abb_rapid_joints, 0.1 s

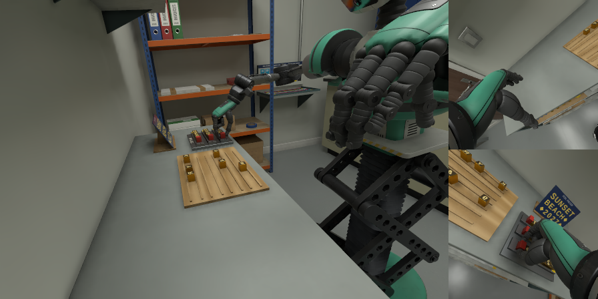R joints 39 76 -38 125 52 -63 44, 482 -281 41, 1 0 -100, 100 7 1, 7, tips 14 33 124, 15 66 126, 7 45 63, -10 43 56, -22 41 51. L joints 79 102 -46 129 91 -75 31, 402 360 235, 0 0 -100, -100 0 0, 96, tips 15 12 123, 21 -106 124, 4 -106 125, -12 -107 122, -28 -104 102. Torso joints 235. Camera 623 563 317, -15 -91 -37, -98 19 -8
T_ROB_R: MoveAbsJ [39.1,76.4,-37.8,124.6,51.7,-63.2,44.1], vmax, fine, tool0;
T_ROB_R: g_MoveTo 7.4;
T_ROB_R: Set_thumb [14.4,33.2,123.6];
T_ROB_R: Set_index [14.9,66.1,125.6];
T_ROB_R: Set_middle [6.7,45.1,62.6];
T_ROB_R: Set_ring [-10.0,42.5,56.0];
T_ROB_R: Set_little [-21.9,41.5,51.3];
T_ROB_L: MoveAbsJ [78.7,102.2,-45.9,128.6,91.2,-75.0,30.7], vmax, fine, tool0;
T_ROB_L: g_MoveTo 96.0;
T_ROB_L: Set_thumb [15.1,12.0,123.1];
T_ROB_L: Set_index [21.1,-105.7,124.2];
T_ROB_L: Set_middle [4.0,-106.2,125.3];
T_ROB_L: Set_ring [-12.5,-106.9,121.5];
T_ROB_L: Set_little [-28.1,-104.4,102.2];
Set_torso [234.6];

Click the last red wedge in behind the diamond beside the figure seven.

T_ROB_R: MoveAbsJ [39.3,76.2,-37.8,124.6,51.9,-63.5,43.9], vmax, fine, tool0;
T_ROB_R: g_MoveTo 11.2;
T_ROB_R: Set_thumb [14.3,28.7,123.6];
T_ROB_R: Set_index [14.9,69.1,125.7];
T_ROB_R: Set_middle [6.6,44.6,63.6];
T_ROB_R: Set_ring [-10.0,42.7,55.6];
T_ROB_R: Set_little [-21.1,40.7,51.4];
